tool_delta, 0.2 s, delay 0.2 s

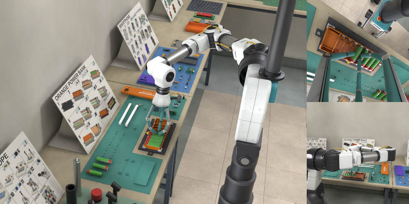R 92 1190 1570, -3 99 -11, -25 -11 -96, 20, tips 0 -18 197, 9 12 196, -10 12 196. Base. Camera 1227, 3 55 84, 100 -6 0

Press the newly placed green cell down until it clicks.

R499485500512500500511t500496502i510499503m493500502 B500500499
